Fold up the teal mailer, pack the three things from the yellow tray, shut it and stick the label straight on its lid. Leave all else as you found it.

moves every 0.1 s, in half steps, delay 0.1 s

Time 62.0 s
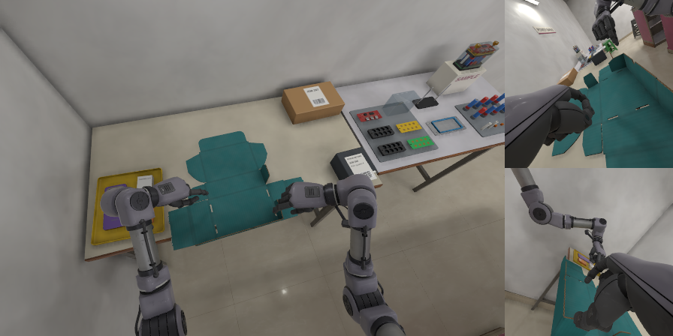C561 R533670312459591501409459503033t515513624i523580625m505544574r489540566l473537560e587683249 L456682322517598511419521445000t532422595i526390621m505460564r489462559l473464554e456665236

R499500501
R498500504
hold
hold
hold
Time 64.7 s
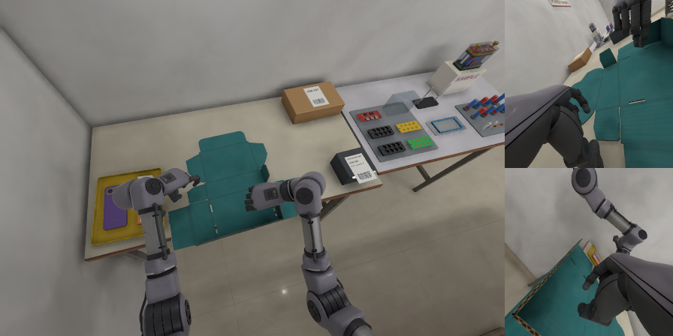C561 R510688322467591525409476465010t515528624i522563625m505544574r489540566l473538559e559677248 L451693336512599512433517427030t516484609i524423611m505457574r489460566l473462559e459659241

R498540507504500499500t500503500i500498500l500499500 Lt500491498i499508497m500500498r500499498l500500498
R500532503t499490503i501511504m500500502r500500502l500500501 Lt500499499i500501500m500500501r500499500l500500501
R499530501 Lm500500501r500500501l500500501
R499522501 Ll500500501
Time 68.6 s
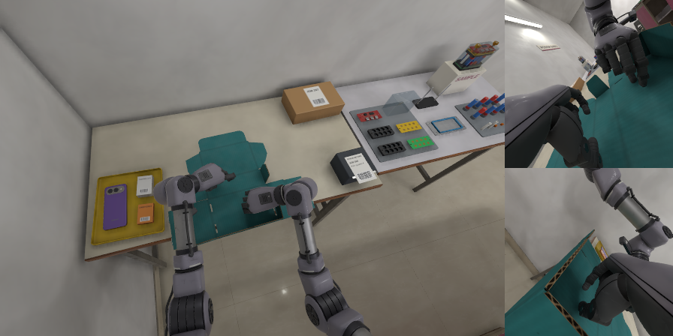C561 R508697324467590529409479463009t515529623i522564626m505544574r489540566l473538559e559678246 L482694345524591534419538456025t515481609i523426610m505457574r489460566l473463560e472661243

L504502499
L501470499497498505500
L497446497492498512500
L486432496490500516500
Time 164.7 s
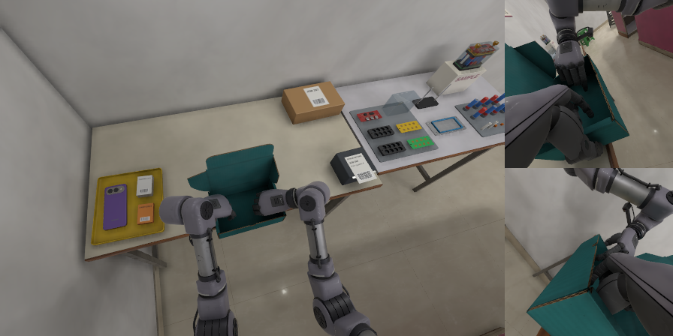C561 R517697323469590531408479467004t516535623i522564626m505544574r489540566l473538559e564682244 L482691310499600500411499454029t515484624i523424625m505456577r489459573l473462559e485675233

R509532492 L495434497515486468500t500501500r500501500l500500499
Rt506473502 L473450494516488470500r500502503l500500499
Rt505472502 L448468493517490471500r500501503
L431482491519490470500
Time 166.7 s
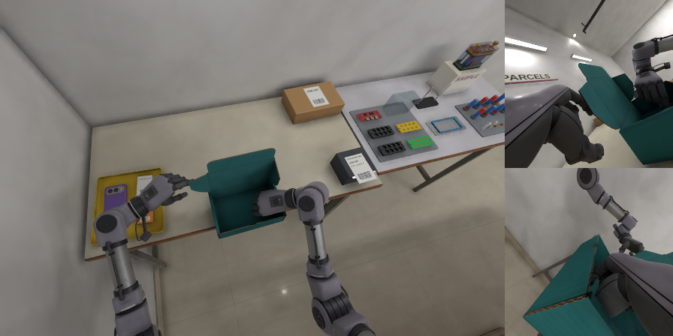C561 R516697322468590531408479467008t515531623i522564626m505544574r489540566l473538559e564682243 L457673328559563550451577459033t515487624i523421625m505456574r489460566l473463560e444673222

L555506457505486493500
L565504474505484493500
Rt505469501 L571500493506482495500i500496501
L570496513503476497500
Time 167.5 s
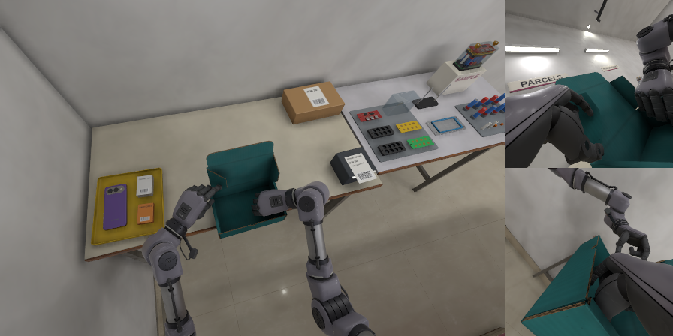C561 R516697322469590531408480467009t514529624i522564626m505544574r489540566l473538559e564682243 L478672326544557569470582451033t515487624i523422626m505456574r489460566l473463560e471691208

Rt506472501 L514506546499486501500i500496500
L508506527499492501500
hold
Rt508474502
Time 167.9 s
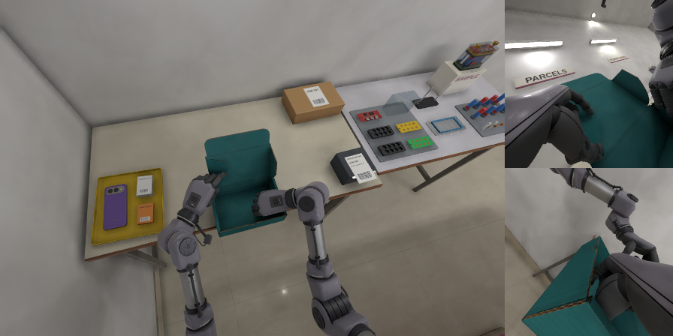C561 R516697322469590531408480467010t514528623i522564626m505544574r489540566l473538559e564682243 L481673335536557574475582448034t515487624i524419626m505456574r489460566l473463560e480688214

Li500498500
Rt508475503 L503502500
Rt509475503
Rt509476503 Li500499500
hold
Rt510476502
hold
Rt510476502
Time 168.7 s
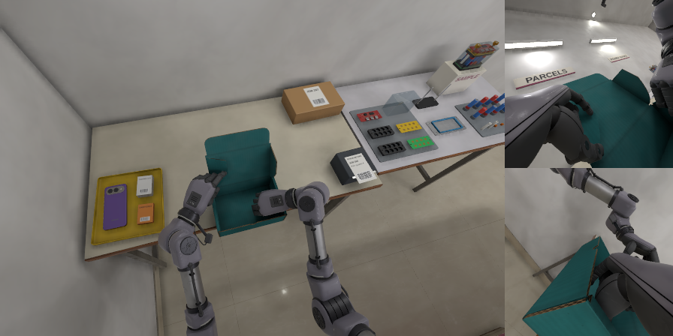C561 R517697323469590531408480467009t514529624i522564626m505544574r489540566l473538559e564682243 L481672336536557574475582448034t515487624i523420626m505456574r489460566l473463560e480688215

Rt510477502 Li500499500
L503504495
Rt511477502 L507506472
L513506448496504501500
L517508432494508502500
R507530493 L516506424491512505500
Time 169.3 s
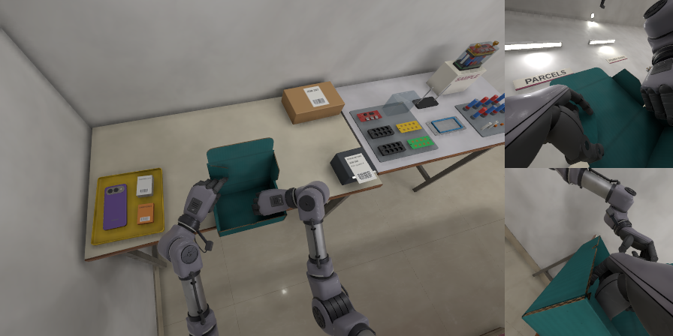C561 R516697323469590531408480467009t515530624i522564626m505544574r489540566l473538559e564682243 L483673329536559572474581448034t515487624i524419626m505456574r489460566l473463560e482690211

R507528505 L511504421484520509500i500501500
R502526520 L503496422479522513500
R497526532t507477503 L489478421481514512500
R495528542t504476503 L475460421484504509500
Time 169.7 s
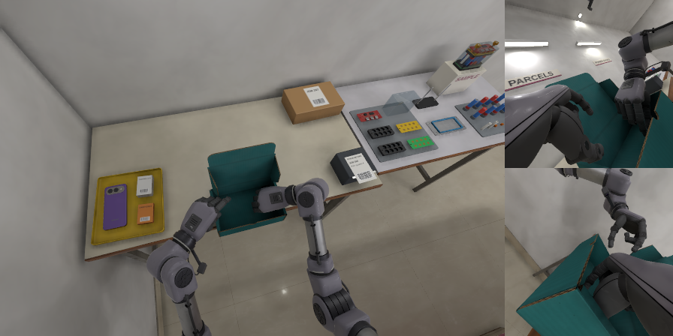C561 R516697326469590530408480467007t525531623i522564626m505544574r489540566l473538559e564681246 L484672312540569561462573443034t515487624i523420626m505456574r489460566l473463560e480694203

R490530549 L459448429488490505500
R488530550t496473504 L448446444491478502500
R490532549t493473504 L444456464493470501500
R492532545t492473504 L443466481494466500500
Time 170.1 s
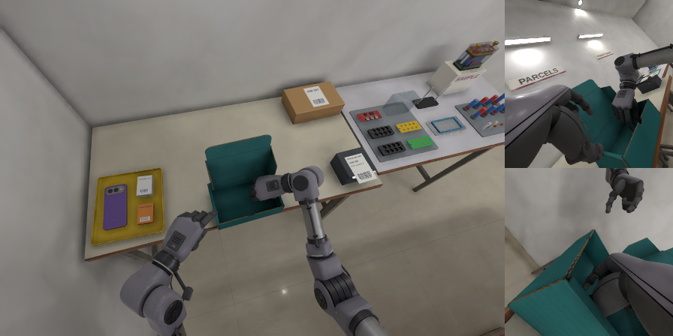C561 R514696336470591529408480467008t526531623i522564626m505544574r489540566l473538559e564673255 L475661298531574559467567434034t515487624i523420626m505456574r489460566l473463560e471695198

R493532543t492474503 L443470489496464501500
R493532538t493475502 L444474494496464501500
R497532524t492478501 L442474495496464501500
R502528506t493480501 L441472494496462501500
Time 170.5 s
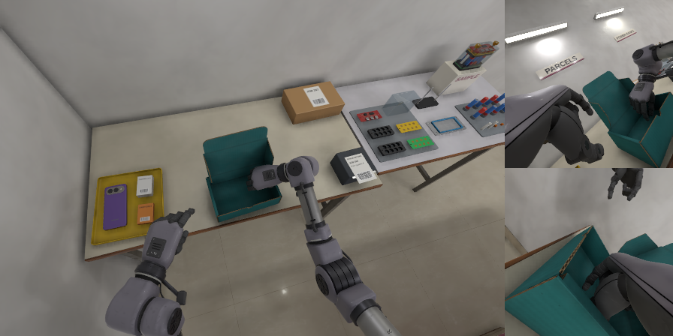C561 R511696345470591530408480467013t516525625i522564626m505544574r489540566l473538559e564664263 L461655296514576563486565425034t515487624i523420626m505456574r489460566l473463560e471695199

R503504492t496483501 L442474492496462501500
R507474483495502507500t501487500 L445474495496464501500
R510440469489504515500t504495500 L444474497494462500500
R511416458487506522500t504513499 L443472499496462501500
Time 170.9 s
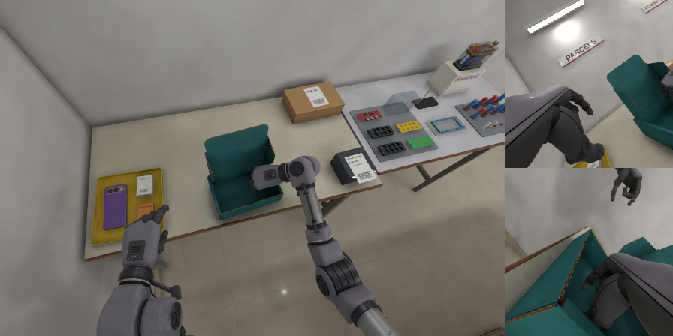C561 R512693343468590528408477469029t510509626i522564626m505544574r489540566l473538559e564665263 L448649295497578562508562422034t515487624i523420626m505456574r489460566l473463560e472693205

R514412450484508525500t504518499 L443474499496464501500
R520414445480510526500t503516499 L442474498496462501500
R542430454479516524500t501508499 L441474496496462501500
R565446464480522523500 L443474499496464501500
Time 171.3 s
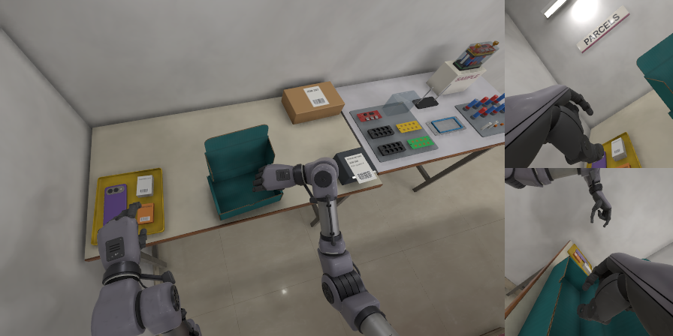C561 R516674332454586521412458479012t515527625i522564626m505544574r489540566l473538559e570673258 L435643294481580557529560426034t515487624i523420626m505456574r489460566l473463560e473688213

R580460470480526520500 L446476500496466501500
R587466471479528519500 L453478499496468501500
R588470473481528517500 L472488498497480503500
R585470475481526517500
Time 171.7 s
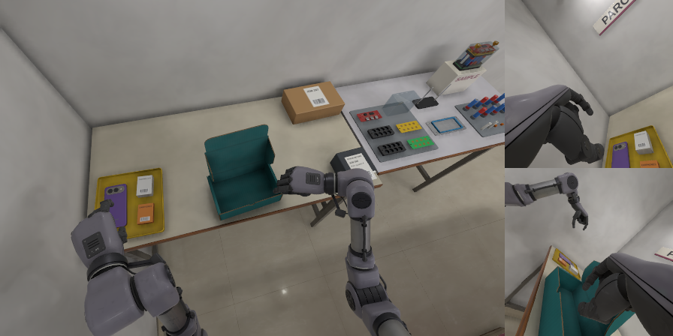C561 R533665325446582519417445504010t515529625i522564626m505544574r489540566l473538559e589681252 L424638294468581549545558433034t515487624i523420626m505456574r489460566l473463560e470683221

R575474476482522516500
R559480480487518512500
R533488489493512507500
hold
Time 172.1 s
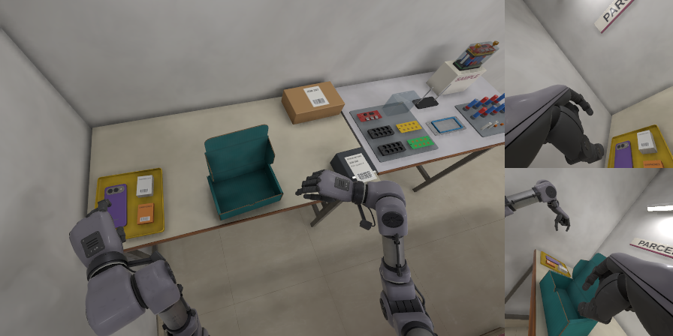C561 R548660321442579519424439523010t515529625i522564626m505544574r489540566l473538559e613682246 L423638294467581548546559433034t515487624i523420626m505456574r489460566l473463560e471683222

hold
hold
hold
hold
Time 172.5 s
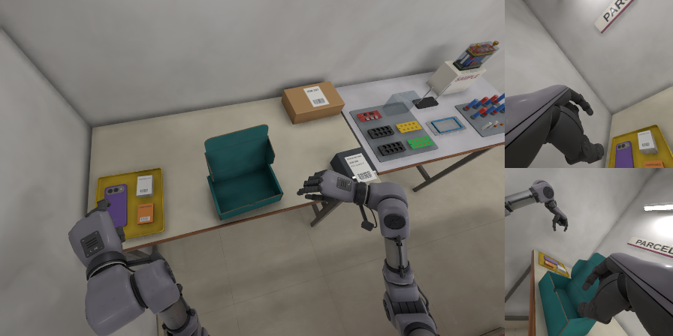C561 R548659321441579519425439524010t515529625i522564626m505544574r489540566l473538559e615682245 L423638294467581548546559433034t515487624i523420626m505456574r489460566l473463560e471683222

L500500503
R499502501 L497500505
hold
R499500501 L499500501
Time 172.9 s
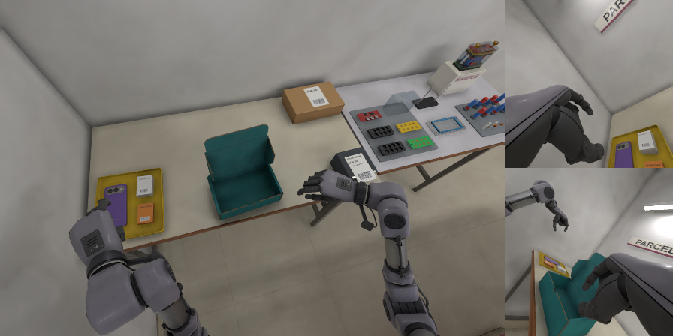C561 R548660321441579519425439524010t515529625i522564626m505544574r489540566l473538559e615682245 L423638294467581548546559433034t515487624i523420626m505456574r489460566l473463560e471683222

hold
hold
R500498500 L500498500
R500490500e501490499 L500490500e501488501
R500476500e501474499 L500474500e500474500
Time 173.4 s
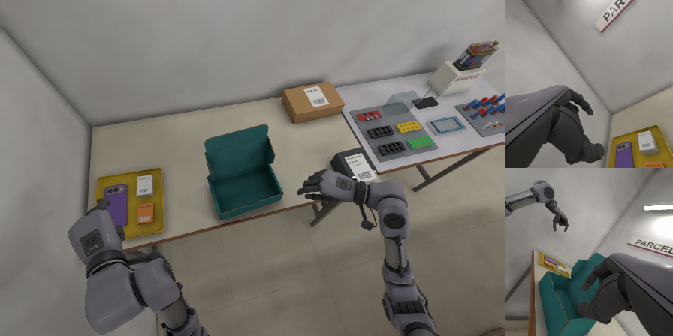C561 R547659321441579519425439524010t515529625i522564626m505544574r489540566l473538559e615682245 L423637294467581548546559433034t515487624i523420626m505456574r489460566l473463560e470683222

R500460500e501462501 L500460500e500460503
R500450500e501456504 L500450500e499454508
R500454500e501458504 L500454500e498456507
R500462500e500460500 L500462500e500460500
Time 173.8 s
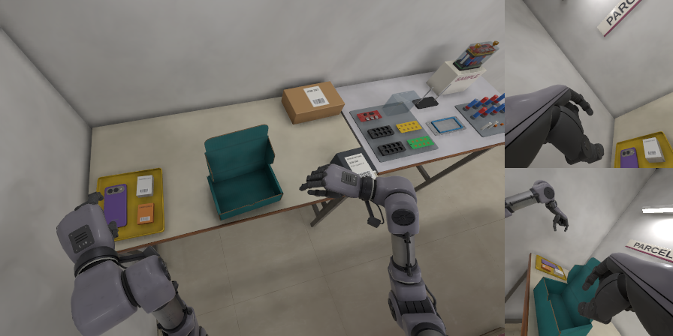C561 R547650321441579519425439524010t515529625i522564626m505544574r489540566l473538559e615674246 L423627294467581548546559433034t515487624i523420626m505456574r489460566l473463560e470675223

R500462500e500460500 L500464500e501460499
R500460500e500458500 L500462500e500458500
R500466500e500462497 L500466500e500462497
R500476500e500466494 L500474500e502468490
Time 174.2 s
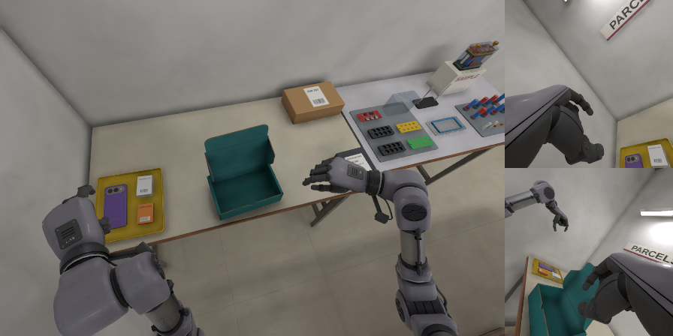C561 R548641321442579519425439524010t515529625i522564626m505544574r489540566l473538559e615666246 L423619294467581548546558433034t515487624i523420626m505456574r489460566l473463560e470666223

R500492500
hold
hold
hold
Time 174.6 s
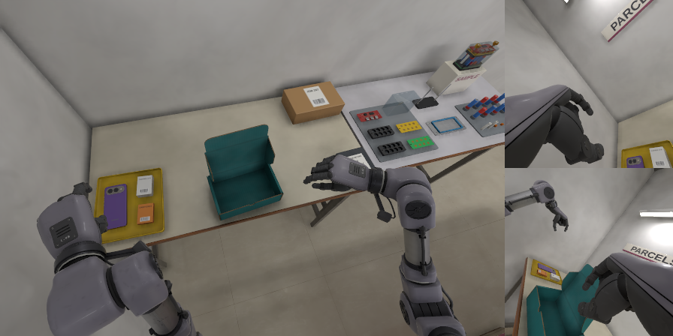C561 R548639321442579519425439524010t515529625i522564626m505544574r489540566l473538559e615661245 L423617294467581548546559433034t515487624i523420626m505456574r489460566l473463560e471662222

R500498500
B501499498
B503495489
B507488474
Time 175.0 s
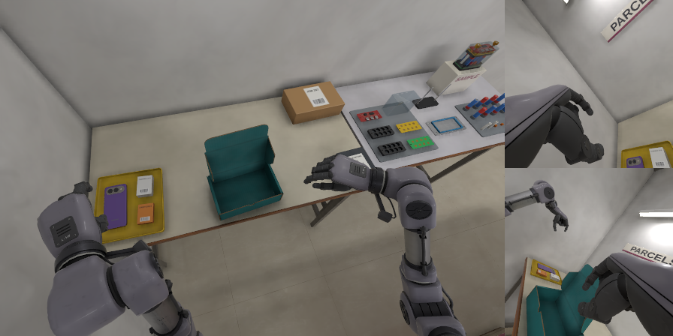C561 R548639321442579519425439524010t515529625i522564626m505544574r489540566l473538559e615661245 L423617295467581548545559433034t515487624i523420626m505456574r489460566l473463560e471662222

B511481458
B515475445
B517470436
B518469434
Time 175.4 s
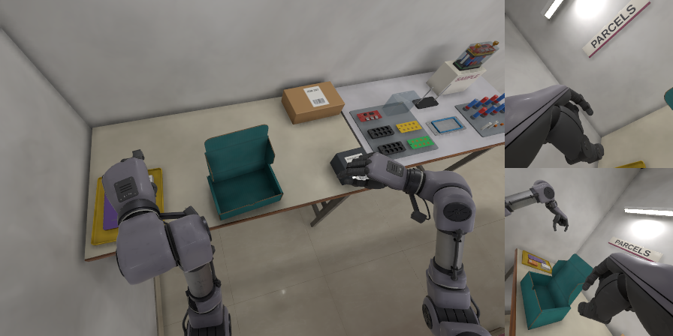C561 R577639326445579527429439535010t515529625i522564626m505544574r489540566l473538559e629661241 L449617318474581552536559427034t515487624i523420626m505456574r489460566l473463560e483662236

B518469433
B516471438
B514475447
B511481459
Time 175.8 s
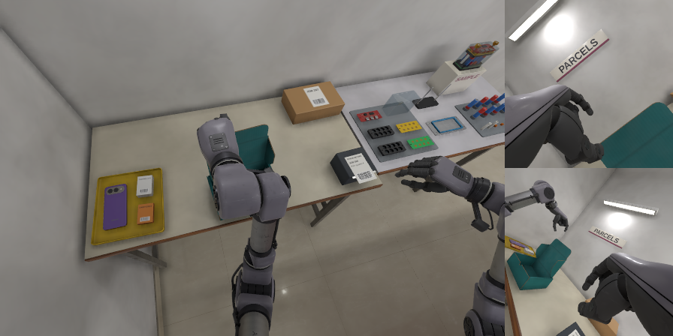C561 R618639326451579537437439548010t515529625i522564626m505544574r489540566l473538559e653661232 L491617343485581557521559422034t515487624i523420626m505456574r489460566l473463560e509662257

B507489473
hold
hold
hold
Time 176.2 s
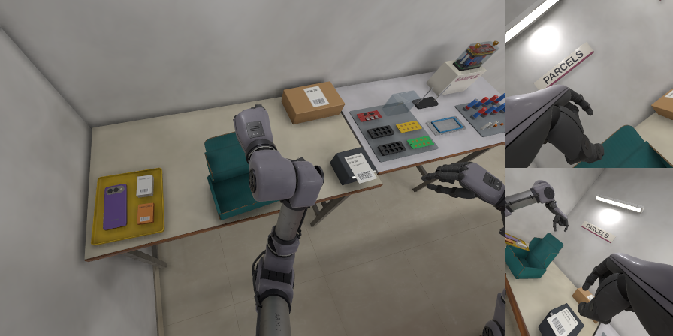C561 R631639323454579541441439552010t515529625i522564626m505544574r489540566l473538559e662661226 L506617349489581557515559420034t515487624i523420626m505456574r489460566l473463560e521662264

hold
hold
hold
hold
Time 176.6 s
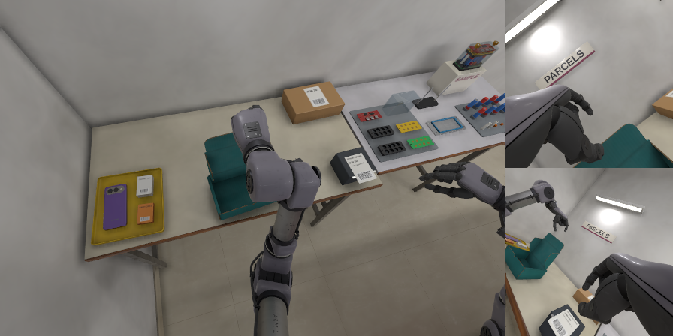C561 R630639323454579540441439552010t515529625i522564626m505544574r489540566l473538559e661661226 L505617349489581557515559420034t515487624i523420626m505456574r489460566l473463560e520662263

hold
Lt500503501i500497501m500500505r500501501
Lt500510501i501489501m500497521r500502513l500502505
Lt500518500i502480500m500476542r500492537l500499526
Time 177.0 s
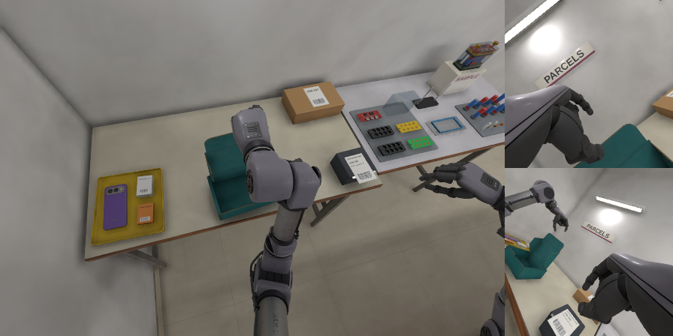C561 R630639323454579540441439552010t515529625i522564626m505544574r489540566l473538559e661661226 L505617349489581557515559420037t515489625i524418626m505457577r489460567l473463560e520662263

Lt500521498i502480498m500452543r497456552l496475546
Lm500444527r495439540l489444539
Li501495498m500468509r496451516l488442516
Lm500482500r498475501l493466497
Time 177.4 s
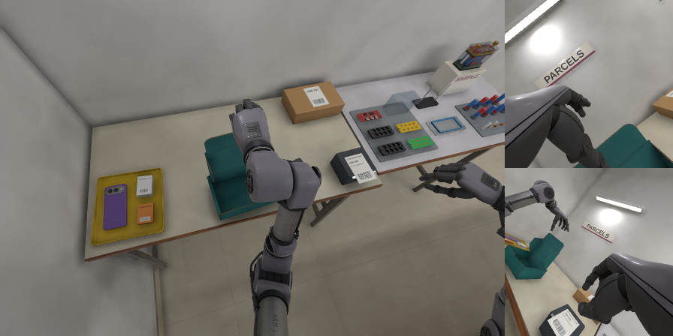C561 R630639323454579540441439552010t515529625i522564626m505544574r489540566l473538559e661661226 L505617349489581557515559420096t515511623i526397625m505404626r486412624l466424611e520662263

Lr499488498l497488496
L496502498500498500500t500499500i500499500m500500499r500497498l499498499
L473512494497490497500t500496501i500503500r500501499
L447524491495480491500t500494501m500505500r500503499l500500501
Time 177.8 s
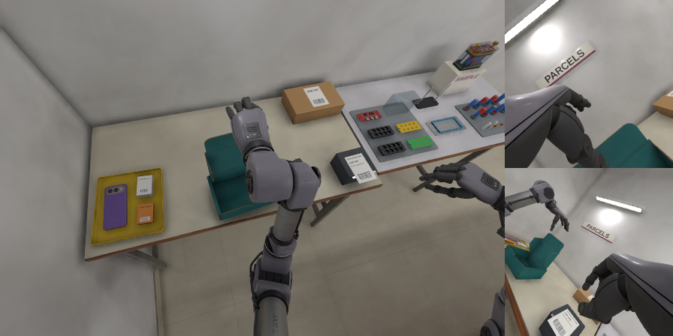C561 R630639323454579540441439552010t515529625i522564626m505544574r489540566l473538559e661661226 L504617348488581557517558421096t515511623i526398626m505397625r484397622l461403606e520662263

L427534487494472490500t500496501i500502500m500501500r500504500
L419540486492468488500t500491501i500501500m500502500
L417542485491466487500t500499500r500501500
L417542485491466490500t500496501i500502500r500501500
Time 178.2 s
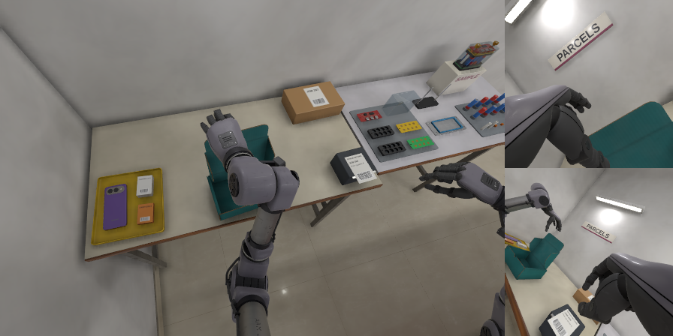C561 R630639323454579540441439552010t515529625i522564626m505544574r489540566l473538559e661661226 L488626345484585550539552424087t515503625i525402626m505400625r485401622l462404606e505665260

L417542485491468490500t500503500i500500499
L417544485492468488500i500499500
L415544485492466488500t500502499
L415546485492466488500
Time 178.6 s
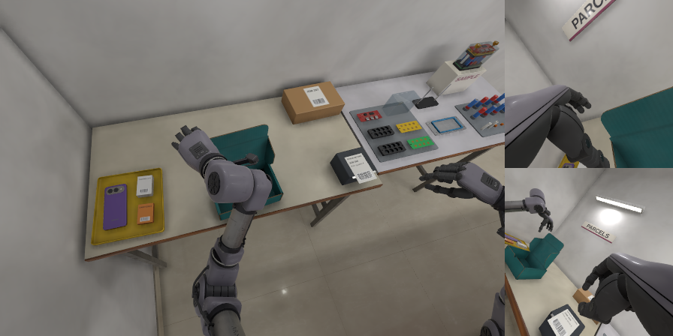C561 R630639323454579540441439552010t515529625i522564626m505544574r489540566l473538559e662661226 L469635341481590540561542433089t515505625i525402626m505401625r485402622l462404606e485664254

L415546485492466488500
L415546485491466487500
L415546485491466487500
L416546486492468488500
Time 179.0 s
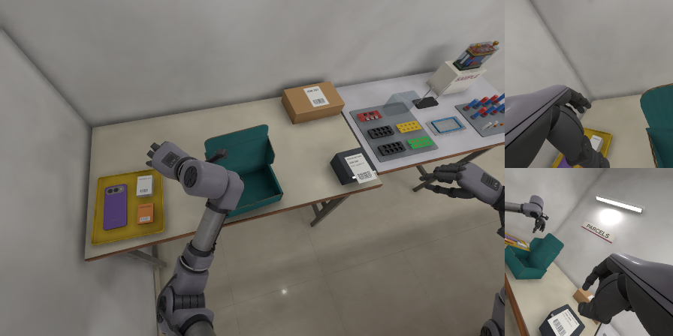C561 R630639323454579540441439552010t515529625i522564626m505544574r489540566l473538559e662661226 L450646337481594529581531450089t515505624i525402626m505401625r485402622l462404606e466658247

L416548486491468490500
L415548485491466490500
L412548485492466488500
L413546483492468488500
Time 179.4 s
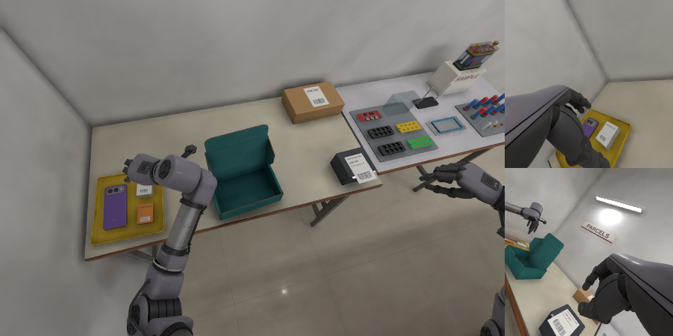C561 R630639323454579540441439552010t515529625i522564626m505544574r489540566l473538559e662661226 L431657334484597518593521470089t515505624i525402626m505401625r485402622l462404606e454651243

L415546485492468488500
L415548485492468488500
L413548486494466490500
L412548485492466491500
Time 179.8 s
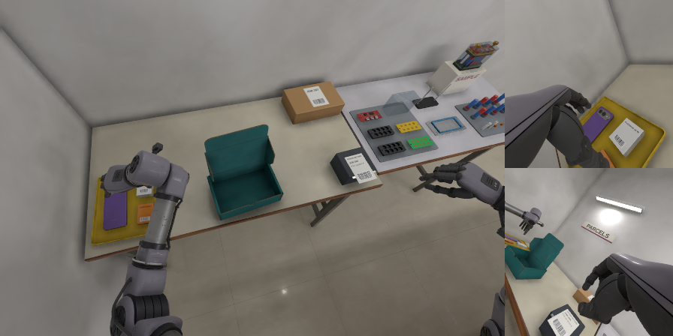C561 R630639323454579540441439552010t515529625i522564626m505544574r489540566l473538559e661661226 L412667329491599509599510494089t515505624i525402626m505401625r485402622l462404606e449645243

L412548485491468490500
L416546486494468490500
L430538490495474491500
L448528493495482494500
